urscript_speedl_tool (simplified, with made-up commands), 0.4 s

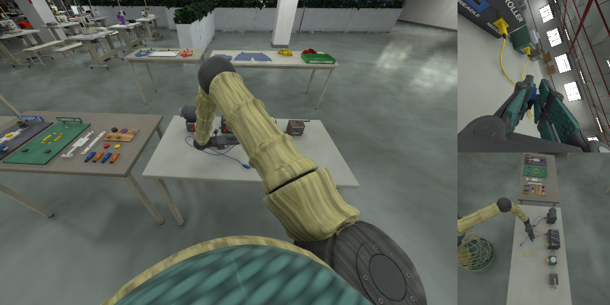R 54 656 761, 93 19 31, 34 -77 -54, 13. Base. Head -30 45. Camera 1611, 0 71 70, 100 0 0

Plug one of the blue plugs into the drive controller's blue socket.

speedl(in_tool([0.070, -0.064, 0.023, 0.17, 0.46, -0.53]), a=5)
rq_move(255)
set_base([0.000, 0.000, 0.000])
set_head([0.00, 0.00])
